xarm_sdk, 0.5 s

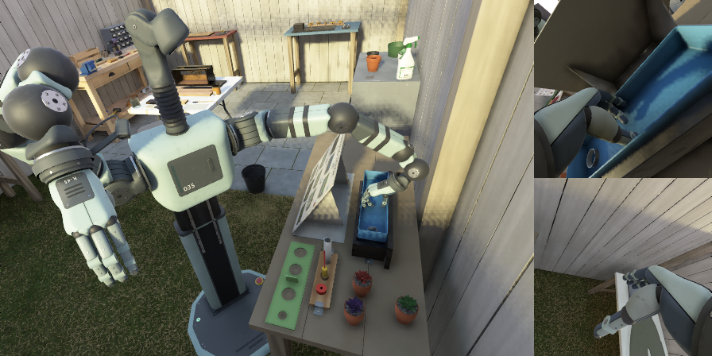R 499 -210 1396, 0 0 -100, 100 0 0, 81, tips 13 -10 103, 18 89 104, 3 90 105, -11 90 102. L 359 524 952, -8 3 -100, 74 67 -3, 36, tips 7 -14 106, 17 -78 107, 4 -46 106, -10 -71 103. Base. Camera 857 -151 1693, -71 37 -60, 53 84 -12
right.set_servo_cartesian([498.6, -209.6, 1395.7, -179.9, 0.1, 90.0])
right.set_gripper_position(850)
right.move_thumb(12.6, -10.3, 103.3)
right.move_index(17.7, 89.0, 104.3)
right.move_middle(3.3, 89.6, 105.3)
right.move_ring(-10.5, 89.9, 102.2)
left.set_servo_cartesian([359.1, 523.6, 951.7, -178.0, -4.4, 131.8])
left.set_gripper_position(376)
left.move_thumb(7.2, -13.6, 105.8)
left.move_index(17.1, -77.7, 106.9)
left.move_middle(3.5, -46.0, 105.5)
left.move_ring(-10.2, -70.9, 103.4)
base.move(0.0, 0.0, 0.0)

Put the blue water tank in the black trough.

right.set_servo_cartesian([497.9, -210.2, 1395.9, -179.9, 0.0, 90.0])
right.move_thumb(12.5, -10.3, 103.3)
left.set_servo_cartesian([362.3, 522.0, 939.4, -177.9, -4.7, 131.8])
left.set_gripper_position(722)
left.move_thumb(9.9, 12.5, 101.5)
left.move_index(15.9, -92.6, 102.6)
left.move_middle(3.5, -45.9, 105.6)
left.move_ring(-10.7, -84.1, 101.6)
base.move(-0.1, 0.0, 0.0)
